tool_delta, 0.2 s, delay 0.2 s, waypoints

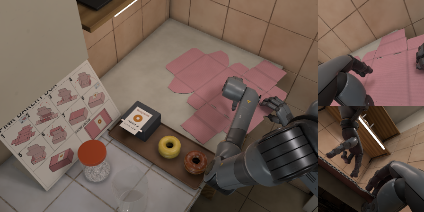R 460 1100 882, -59 37 72, -21 -93 30, 22, tips 17 28 123, 25 67 124, 6 65 125, -14 64 121. L 328 1046 901, 10 99 13, -22 14 -97, 96, tips 17 13 122, 29 -102 125, 6 -107 124, -13 -40 67. Base. Camera 1995, 0 78 63, 100 -1 0

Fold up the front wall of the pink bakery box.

R501502505501500500490t501509498i500494499m500495499r500497500 L500500500502500500500t500500500i500496498m500500500r500499501 B500500500
